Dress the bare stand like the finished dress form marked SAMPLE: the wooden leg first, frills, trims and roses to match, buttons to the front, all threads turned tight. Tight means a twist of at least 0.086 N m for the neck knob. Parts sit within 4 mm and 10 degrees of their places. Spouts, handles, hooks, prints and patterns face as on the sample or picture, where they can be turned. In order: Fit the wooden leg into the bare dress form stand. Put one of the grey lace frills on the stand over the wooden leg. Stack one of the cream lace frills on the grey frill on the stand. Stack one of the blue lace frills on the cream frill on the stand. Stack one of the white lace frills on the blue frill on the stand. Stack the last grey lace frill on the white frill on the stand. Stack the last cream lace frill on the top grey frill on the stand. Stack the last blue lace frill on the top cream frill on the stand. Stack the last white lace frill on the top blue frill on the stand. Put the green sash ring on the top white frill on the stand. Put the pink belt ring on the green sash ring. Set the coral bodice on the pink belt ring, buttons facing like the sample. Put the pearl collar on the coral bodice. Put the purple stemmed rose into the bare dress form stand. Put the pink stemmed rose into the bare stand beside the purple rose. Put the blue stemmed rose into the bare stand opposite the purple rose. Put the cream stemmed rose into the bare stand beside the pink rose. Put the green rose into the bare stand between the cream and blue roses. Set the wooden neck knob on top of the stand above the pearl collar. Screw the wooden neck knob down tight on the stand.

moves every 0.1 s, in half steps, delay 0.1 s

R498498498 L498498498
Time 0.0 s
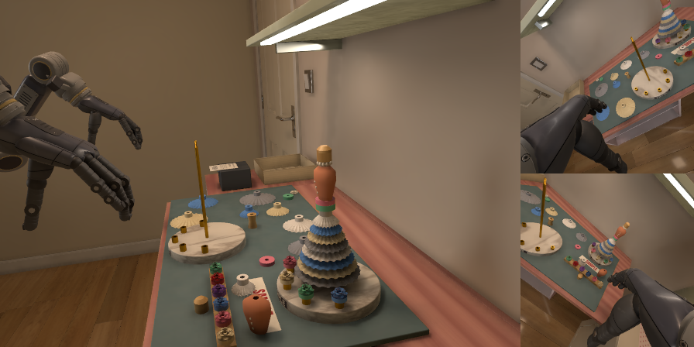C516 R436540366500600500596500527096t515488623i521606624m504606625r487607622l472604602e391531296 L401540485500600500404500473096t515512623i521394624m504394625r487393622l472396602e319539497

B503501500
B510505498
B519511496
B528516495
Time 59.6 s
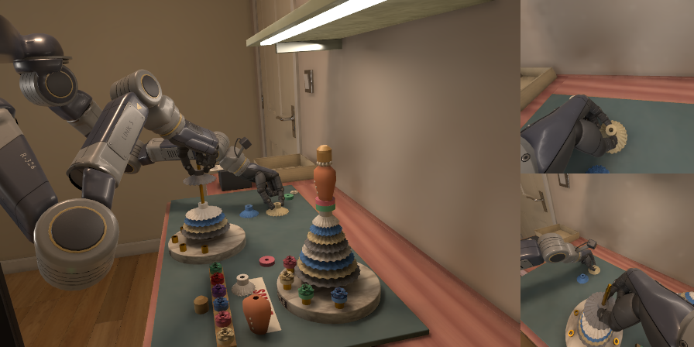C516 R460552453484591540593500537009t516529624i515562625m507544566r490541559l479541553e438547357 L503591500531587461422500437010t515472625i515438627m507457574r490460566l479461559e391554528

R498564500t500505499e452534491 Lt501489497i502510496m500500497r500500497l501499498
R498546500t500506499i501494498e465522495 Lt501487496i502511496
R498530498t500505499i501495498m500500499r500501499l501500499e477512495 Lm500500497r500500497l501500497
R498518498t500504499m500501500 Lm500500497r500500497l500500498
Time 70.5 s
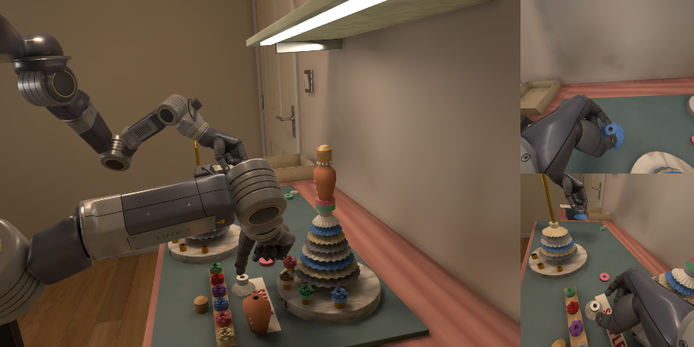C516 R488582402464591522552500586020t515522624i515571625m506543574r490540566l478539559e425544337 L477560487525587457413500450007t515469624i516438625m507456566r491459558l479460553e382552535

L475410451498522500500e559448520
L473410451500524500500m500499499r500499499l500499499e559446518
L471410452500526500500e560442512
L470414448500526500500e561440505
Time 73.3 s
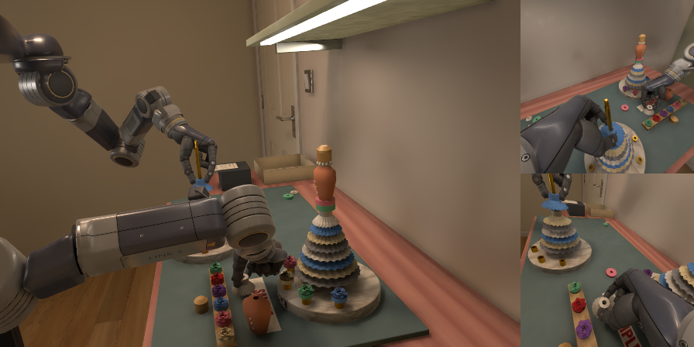C516 R484590405464591523552499585008t515531625i515564626m506543574r490540566l478539559e421549339 L460557455501587450400500498008t516469624i516438625m507455563r490457556l478458551e389551533

Rt501508497i501493497m500500498r500500498l500500499 L498512500
Rt501511496i502489496m500500497r500500497l501500497 L498502500500498502500t501492498i500508498
Rm500500497r500500497 Lt500497499i500503499
Rt501511497m500500497r500500497l501501497 L498500500502500498500t500501500i500499500
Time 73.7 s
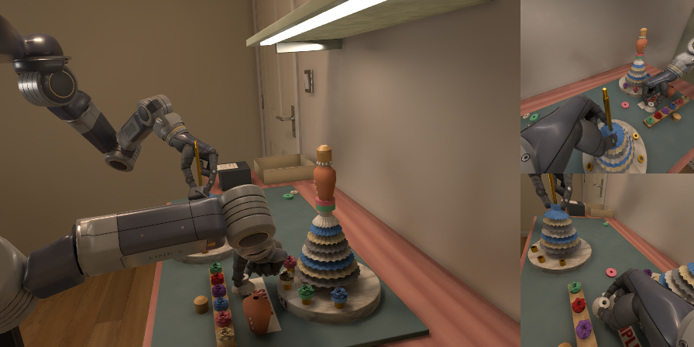C516 R484591405464591522552499585007t515532624i515563625m506544572r490540564l479539558e421549339 L460561455501587450400499497008t516469624i516438625m507455563r490457556l478458551e386553532

Rm500500497r500500497 L498500502502502498500t500502500i501498500
Rm500500497r500500497l500500498 Lt500503500i500497500
Rm500500497r500500497l500500498 Lt500504500i500496500
Lt500505500i500494500m500501505r500501502l500500503
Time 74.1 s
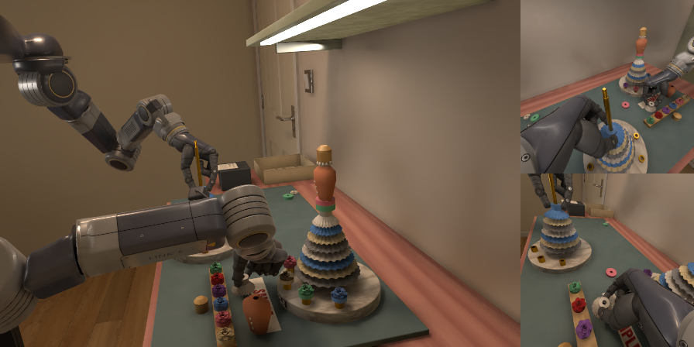C516 R484591404464591523552499585006t515532624i516563625m506544569r490540560l479540555e421549339 L460561455501587451400500498011t516472624i516436625m507455563r490457556l478458551e386553532

Rm500500497r500501498l500501498 Lt499504500i499495500m500502507r500502506l500501503
Lm500501507r500501504l501502506
Rm500500497r500501498 Li499498500m499500505
Lt500504501i500495501m500500502
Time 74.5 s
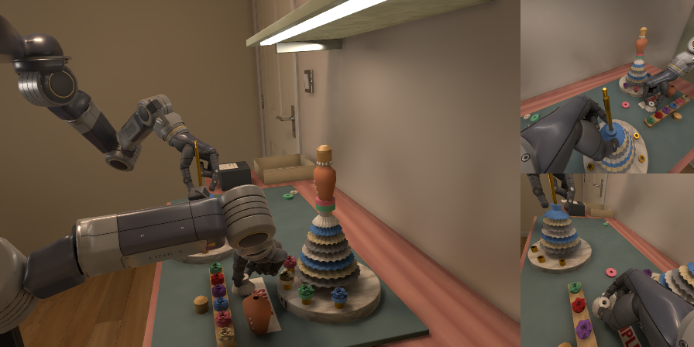C516 R484591405464591523552499585006t515532624i516563625m506544565r490541558l479541552e421549339 L460561455501587451400500498018t516477624i515430625m507457570r490459561l478460555e386553532

Rm500501498r499501499l500501499 Lt500513502i500485502m500499502r500500501l500500501
Lt500525501i500475500r500500502l500500501
Lt500528498i500473497m500500502l500500502
Rr500502499 Lt500522497i501481497r500500502
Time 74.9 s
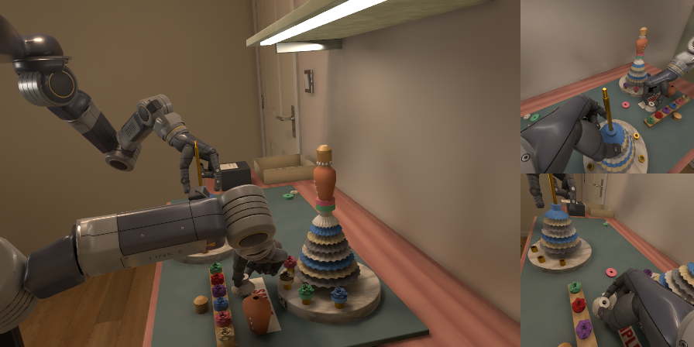C516 R484591405464591523552499585007t515532624i516563625m506545563r490542556l478542551e421549339 L460561455501587451400500498041t515491626i515413627m507456573r490459562l479461558e386553532

Lr500500502
Li500498499
Lr500501501
Lr500501501
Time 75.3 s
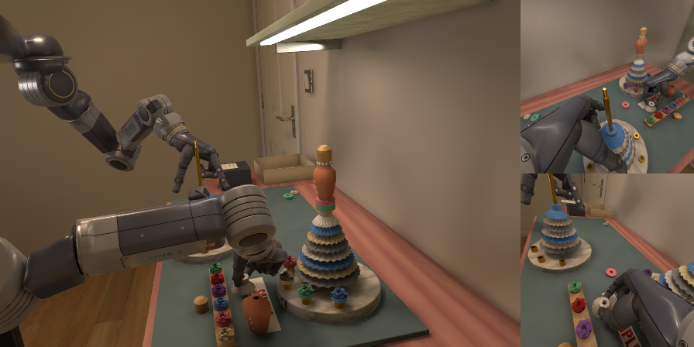C516 R484591405464591523552499585007t515532624i516563625m506545563r490543556l478542551e421549339 L460561455501587451400500498070t515512623i516396624m507457574r490459564l478461559e386553532

R498498500 L496498501r500501501
R498486500 L497486506
R496470501 L496470517t500493501i500501500r500500501
R493452509500502500500 L497462525500496500500t500484501i500510500
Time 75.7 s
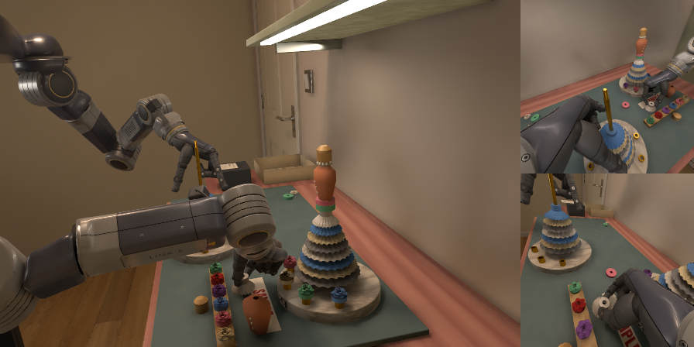C516 R484589405464591522552499586007t515532624i516563625m506545563r490543556l478542551e421548339 L460559455501587451400500498070t515512623i515399625m507457574r490460565l479461559e386553533

R491438521500506500500 L500462528500492500500t500485499i500509500
R485424536498508500500e515480490 L509474537500484500500t500488494i500507498e502486514
R480414547498510500500e519476491 L521492548500474500500t500488486i500509488e493494509
R477412554500512500500e523476495 L530510554500468500500t501489485i501512482
